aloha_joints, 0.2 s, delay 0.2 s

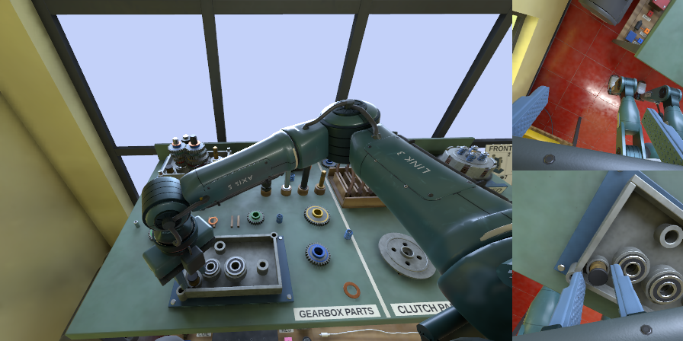R joints 91 12 -103 105 -93 78 -114, 362 18 53, 0 0 -100, 46 -89 0, 31. L joints 144 82 -117 120 111 -110 40, 320 368 270, -1 0 -100, 0 -100 0, 110. Torso joints 370. Base. Head -20 38. Camera 111 -30 491, 74 -27 -61, -34 -94 0
[2.520, 1.425, -2.039, 2.089, 1.932, -1.918, 0.697, 1.00, 1.586, 0.215, -1.792, 1.837, -1.619, 1.356, -1.993, 0.28, 0.370, 0.000, 0.000, 0.000, -0.350, 0.659]

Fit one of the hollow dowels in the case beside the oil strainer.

[2.519, 1.424, -2.039, 2.089, 1.932, -1.918, 0.698, 1.00, 1.624, 0.264, -1.752, 1.775, -1.560, 1.395, -2.033, 0.21, 0.370, 0.000, 0.000, 0.000, -0.349, 0.659]
